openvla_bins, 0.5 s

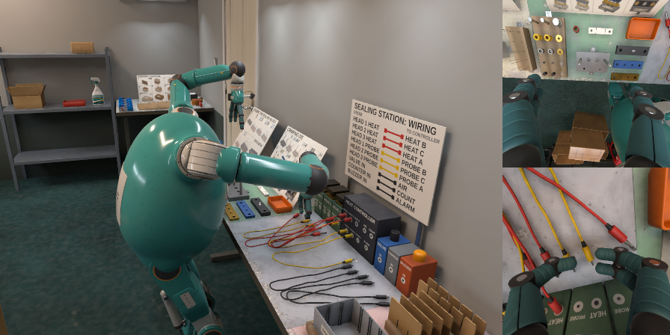R 217 194 1529, -1 94 34, -7 -34 94, 24, tips 0 -21 129, 12 20 131, -12 20 131. L -63 -204 1725, -1 94 34, 31 33 -89, 126, tips 0 75 145, 12 -74 147, -12 -74 147. Base. Camera 733, 1 -94 -34

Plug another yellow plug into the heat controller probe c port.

129 148 131 128 127 128 49 128 128 128 128 128 128 128 128 128 128 128 128 128 128 128 255 128 128 128 128 128 128 128 128 128 128 128 128
